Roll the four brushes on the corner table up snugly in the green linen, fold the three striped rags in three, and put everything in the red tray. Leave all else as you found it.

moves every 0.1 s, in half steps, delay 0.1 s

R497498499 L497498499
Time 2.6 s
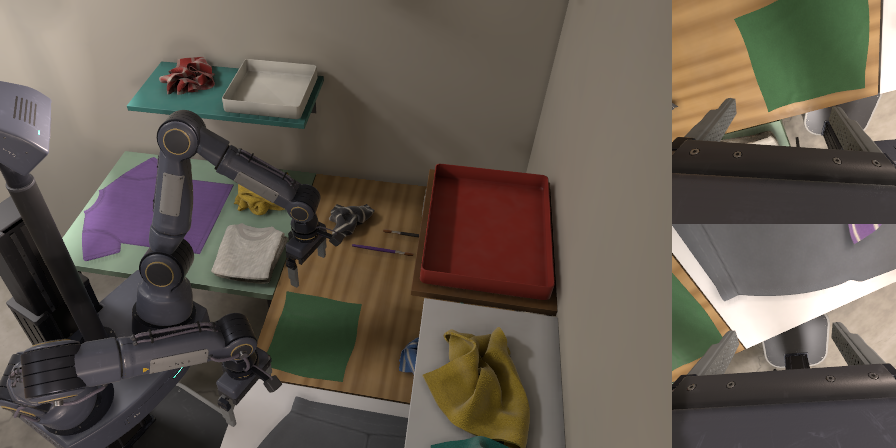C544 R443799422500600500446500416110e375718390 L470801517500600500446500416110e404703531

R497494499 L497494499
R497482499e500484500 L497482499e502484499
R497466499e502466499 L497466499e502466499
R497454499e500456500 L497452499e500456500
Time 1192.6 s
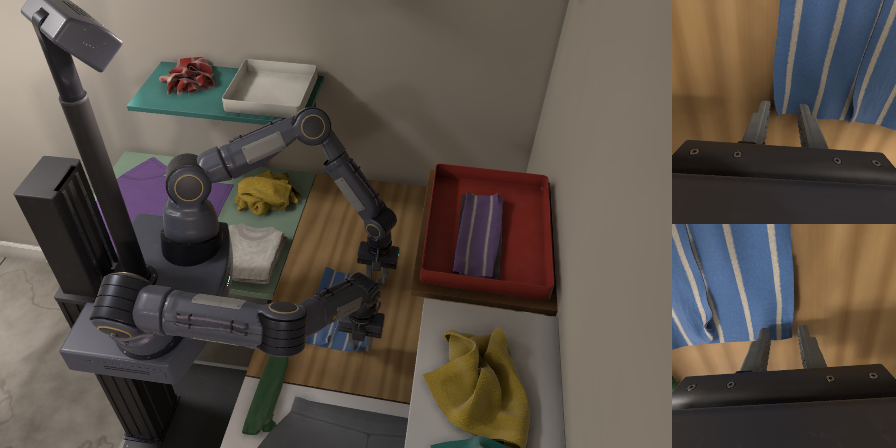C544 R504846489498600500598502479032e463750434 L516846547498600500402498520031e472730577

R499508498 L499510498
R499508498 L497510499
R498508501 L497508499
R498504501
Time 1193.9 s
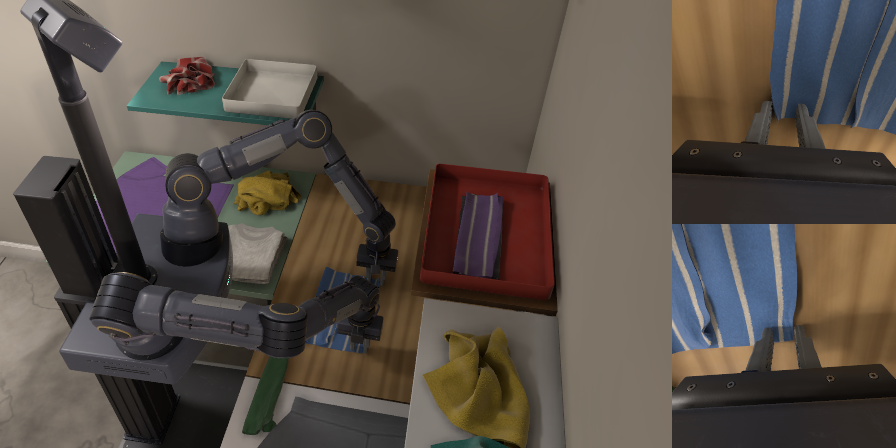C544 R503849489498600501598502479024e463752434 L516849547498600501402498520023e473732576

R493502500 L496500500500500500496
R493500500500500500497 L495500499
R493500500 L495500499500500500496
R495502499500500500497 L493500500
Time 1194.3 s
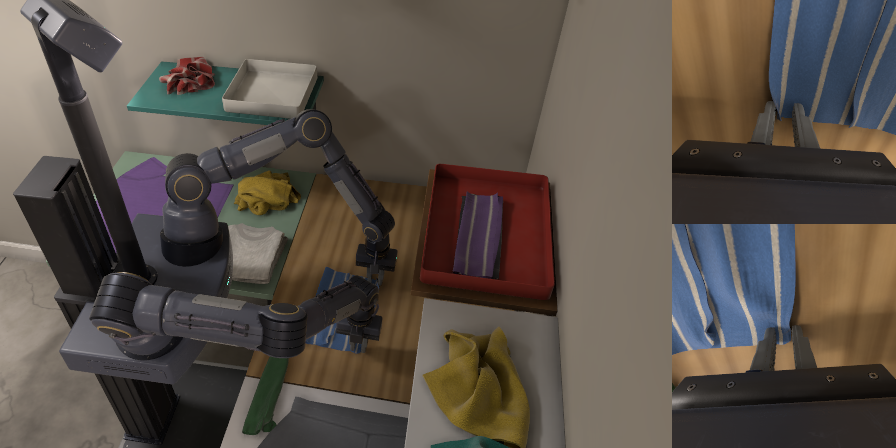C544 R502849490498600501598502479018e463751434 L515849547498600501402498520015e472732576

R495502499 L494500501499500498497
R495502499499500498497 L494500501
L494502501500500500500
R495502499500500500500
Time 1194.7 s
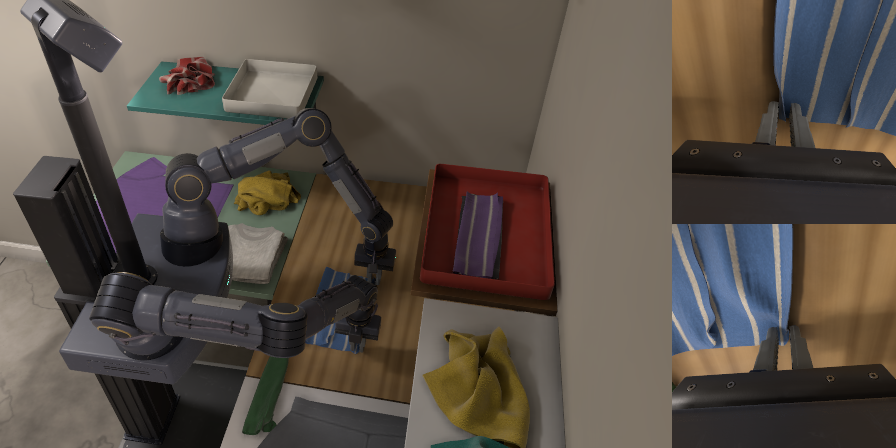C544 R502849490499600500598501479013e463751434 L514849548499600500402499520013e472731577

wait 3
R497500499500500500497 L497500499500500500497
R497500499500500500497 L497498499500500500497
R497500499500500500497 L497498499500500500506
R497498499500500500506
hold
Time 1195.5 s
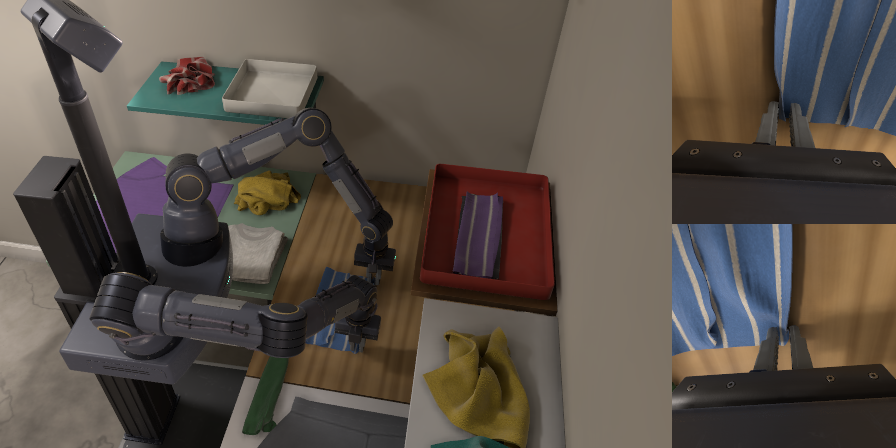C544 R501849490498600501598502479013e463751434 L514849548499600500402499520010e472731577

L497500499500500500506
hold
L497500499500500500506
R497500499500500500497
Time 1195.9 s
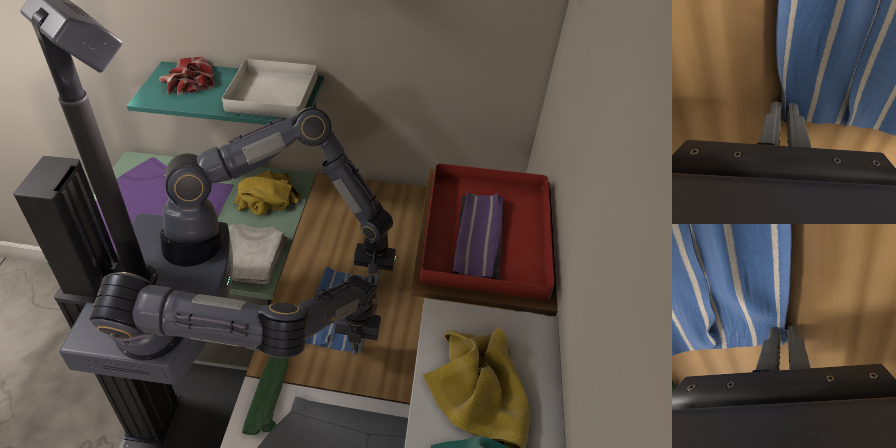C544 R501849490498600501598502479009e463751434 L514848547499600500402499520006e472731577

hold
R499500498500500500504
R499500498500500500497 L498502501500500500506
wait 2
R497500499500500500506
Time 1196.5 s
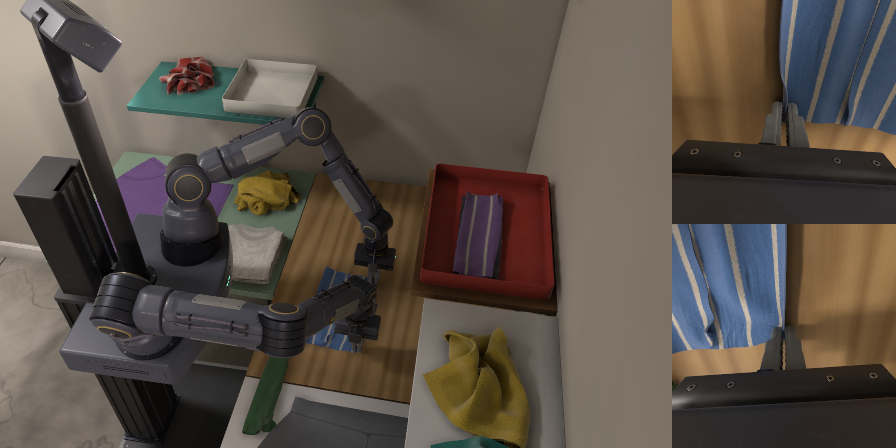C544 R501849490498600501598502479004e463751434 L514848547499600500402499520005e472731577

R497500499500500500506
hold
hold
hold
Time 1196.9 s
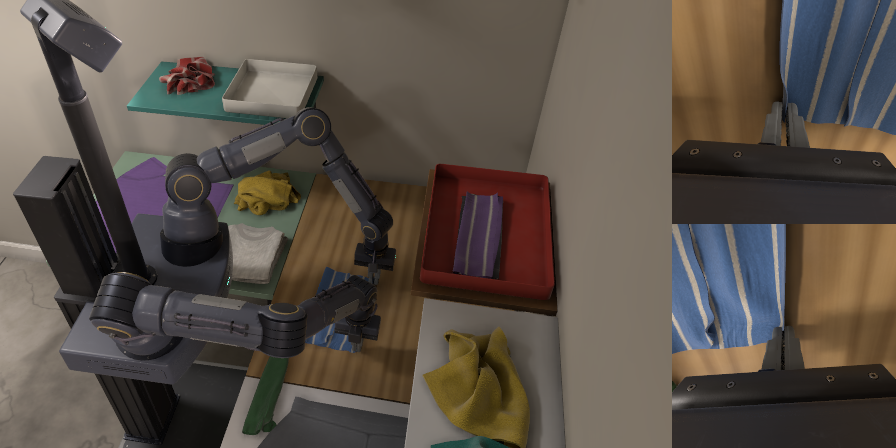C544 R501849490498600501598502479002e463751434 L514848547498600500402499520005e472731577

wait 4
R497498499e498506497 L496502500
R493488500499500498500e499498494 L492492502501500497500e497496507
R491476501500500496500 L489480502
R489470502499500494500 L486472504500500496506
